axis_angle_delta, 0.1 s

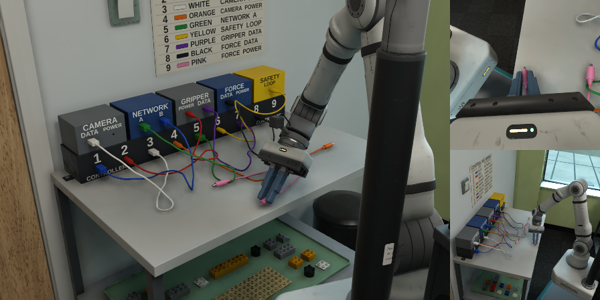R 358 133 19, -39 60 -70, 84 54 0, 11. Camera -541 491 574, 87 -26 -42, -29 -96 -2

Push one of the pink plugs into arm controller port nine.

position: 0.3 -0.4 2.9; rotation: 0.00 0.01 -1.00 0.5; gripper: 0.0
